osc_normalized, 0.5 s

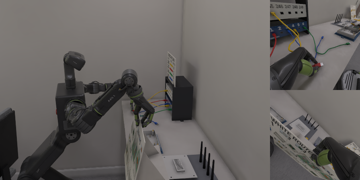R 321 -590 374, -27 1 -96, 96 0 -27, 0, tips 15 36 124, 21 49 125, 4 48 124, -12 45 120, -28 48 109. L 491 373 35, -32 -52 -79, -85 53 -1, 2, tips 15 -34 125, 16 -56 126, 6 -45 63, -10 -42 56, -22 -42 51. Base. Camera 71 -1679 905, 20 93 -32, 98 -21 -2

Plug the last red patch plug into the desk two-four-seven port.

[0.000, 0.000, 0.000, 0.000, 0.000, 0.000, 1.00, 0.000, 0.000, 0.000, 0.000, 0.000, 0.000, 0.000, 0.000, 0.000, 0.000, 0.000, 0.000, 0.000, 0.000, 0.000, 0.040, -0.119, 0.066, -0.021, 0.014, 0.332, 1.00, 0.000, 0.000, 0.000, 0.000, 0.000, 0.000, 0.000, 0.000, 0.000, 0.000, 0.000, 0.000, 0.000, 0.000, 0.000, 0.000, 0.000, 0.000]
